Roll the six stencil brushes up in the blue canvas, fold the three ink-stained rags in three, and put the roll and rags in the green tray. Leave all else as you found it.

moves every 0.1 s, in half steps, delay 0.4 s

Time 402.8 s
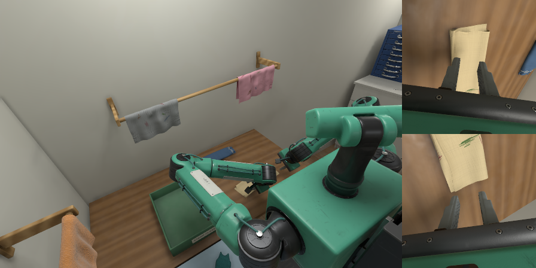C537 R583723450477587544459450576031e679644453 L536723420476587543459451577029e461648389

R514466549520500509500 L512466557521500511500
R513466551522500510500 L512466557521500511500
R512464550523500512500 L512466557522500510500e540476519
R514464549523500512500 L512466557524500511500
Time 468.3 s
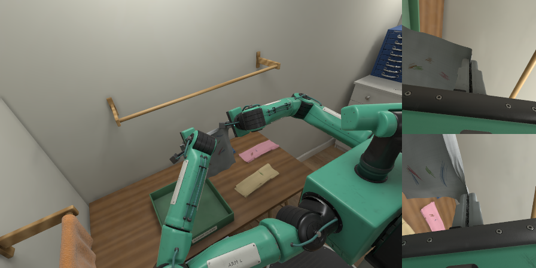C537 R510634435461556573474417550002e598630453 L464635410461556573471417549002e462645291

hold
hold
hold
hold
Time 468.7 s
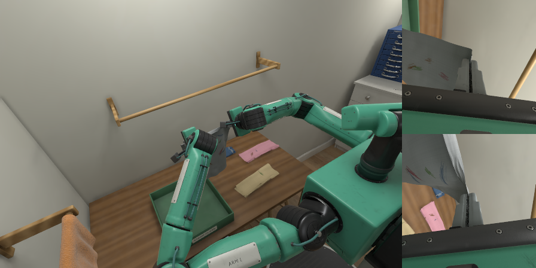C537 R511633435461556573474417550002e599630454 L465635411461556573472417549002e462645292

hold
hold
hold
hold
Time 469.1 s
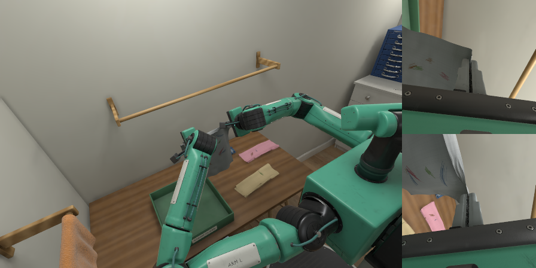C537 R511633435461556573474417550002e599630454 L465635410461556573472417549002e462645292

hold
hold
hold
hold
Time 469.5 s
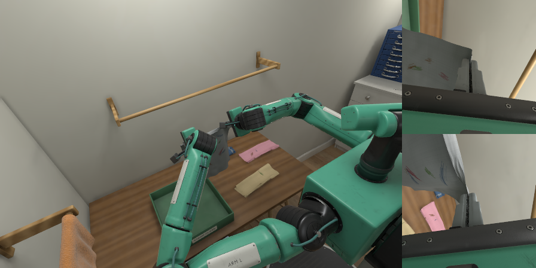C537 R511633435461556573474417550002e599630454 L465635410461556573472417549002e462645291

hold
hold
hold
hold
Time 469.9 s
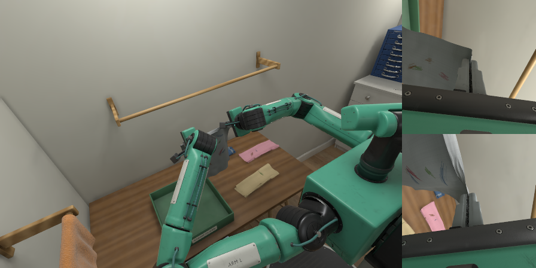C537 R511633435461556573474417550002e599630454 L465635410461556573472417549002e462645292

hold
hold
hold
hold
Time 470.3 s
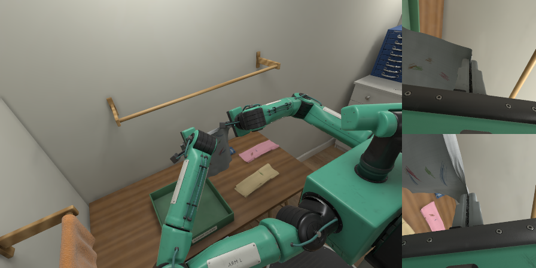C537 R511633435461556573474417550002e599630454 L465635410461556573472417549002e462645292

hold
hold
hold
R504500502e505496503 L504498502
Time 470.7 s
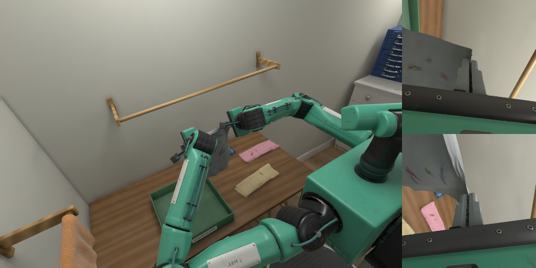C537 R511633435461556573474417550002e599630454 L465635410461556573472417549002e462645292

R506500506498500499500e508488502 L506498506498500499500
R509500509e512488507 L509500509
R509502512496500498500e514488508 L508500514498500499500
R511502517496500498500e518490512 L511502517496500500500
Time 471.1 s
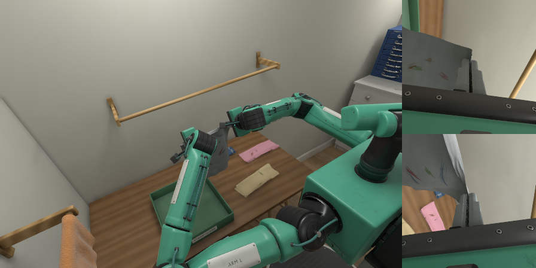C537 R511633435461556573474417550002e599630454 L465635410461556573472417549002e462645292

R512504520496500498500e520490513 L514502521494502499500
R514506524495500497500e525484513 L515504526495502497500
R516506529493500496500e530480516 L516504529495500497500
R516506534493500496500e533478515 L516504534492500498500
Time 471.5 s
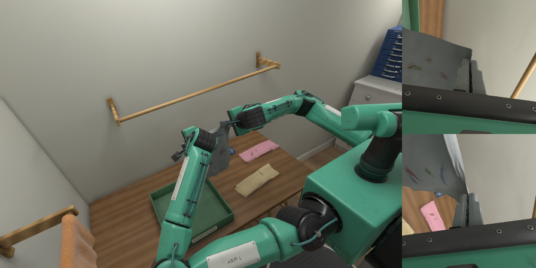C537 R512634437462558572473418551002e601627455 L466635413461557572471418550002e462643294

R518508537490500497500e536478517 L518506537492502498500
R520510538490500497500e536482517 L521508541493502496500
R520510538491500495500e531496519 L521508541491500495500
R519512540491500495500e523510520 L519510540491500495500
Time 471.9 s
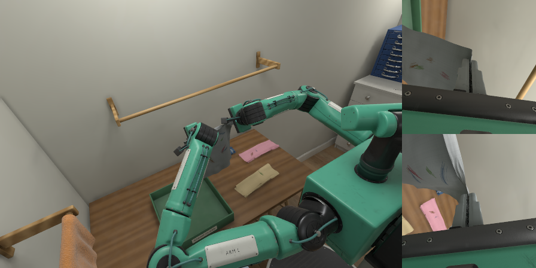C537 R514636443463561570471421554002e607623458 L468636418463561570470421554002e461638299

R518510542491500495500 L519510540493502496500
R516510541493500496500 L519510540493502496500
R517510539493500496500 L519510540492500498500
R519512540493500496500 L518510542492500498500
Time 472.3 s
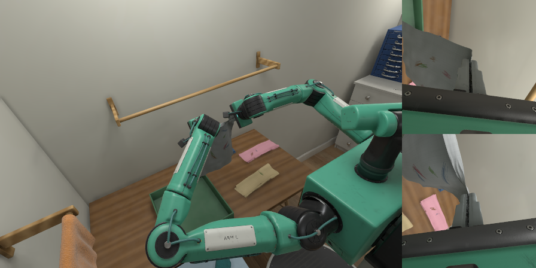C537 R518638452465567566469426559002e615620462 L472639428465567566468426559002e461630309

R518514542491500495500 L518512542491500495500
R515516540493500496500 L517516539493500496500
R514518537493500496500 L514518537493500496500
R513520534493500496500 L513518534493500496500e507486542
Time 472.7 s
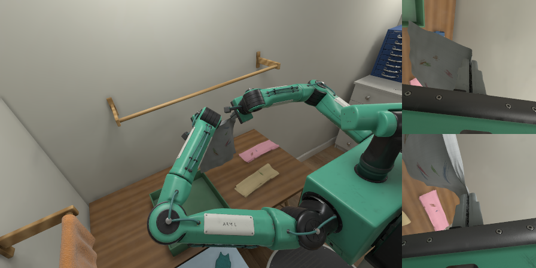C537 R522642462468573561466431564002e622624468 L476642438467572561466431564002e461623322

R511520534494500499500 L514520533495500497500e508486541
R510520528494500499500 L511520529495500497500
R508522527495500497500 L508522527495500497500
R505524523496500498500 L505522523496500498500
